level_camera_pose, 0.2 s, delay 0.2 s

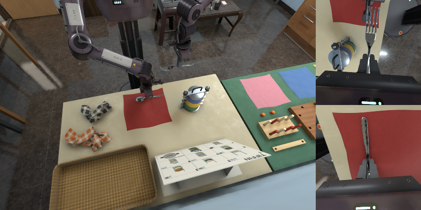R -59 827 547, 0 100 0, 25 0 -97, 6. L 121 591 602, 0 100 0, -24 0 97, 7. Base. Camera 844, 1 86 51, 100 -1 0
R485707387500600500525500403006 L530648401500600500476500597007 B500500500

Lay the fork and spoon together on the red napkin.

R485707387500600500524500403000 L530648401500600500476500597000
